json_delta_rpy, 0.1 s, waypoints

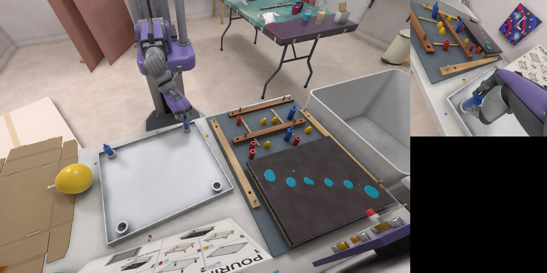R 642 93 81, -1 1 -100, 84 54 -1, 16, tips 15 30 121, 24 61 123, 5 62 121, -8 29 64, -17 31 56. Base. Camera 1220 81 639, -64 10 -76, 19 98 -3

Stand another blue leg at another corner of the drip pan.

{"arm": {"position": {"x": -0.2, "y": -0.4, "z": -8.2}, "rotation": {"roll": -0.1, "pitch": -0.7, "yaw": -0.2}, "grip": 0.02, "thumb": {"thumb_x": 3.5, "thumb_y": 15.9, "thumb_z": -5.2}, "index": {"index_x": -1.6, "index_y": -11.3, "index_z": -3.0}, "middle": {"middle_x": 0.4, "middle_y": -3.7, "middle_z": -1.4}, "ring": {"ring_x": -0.3, "ring_y": -0.7, "ring_z": 0.2}, "little": {"little_x": 0.5, "little_y": 0.1, "little_z": 1.4}}}
